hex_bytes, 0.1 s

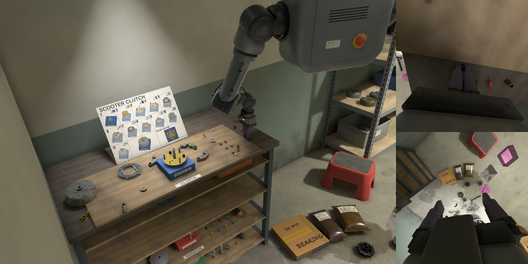R 815 538 1646, 0 100 0, 98 0 21, 94. L 206 882 1444, 0 100 0, -54 0 84, 8. Base. Camera 899, -3 50 86, 100 7 0

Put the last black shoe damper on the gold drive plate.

800800800800800800000800800800800800800EED800800800
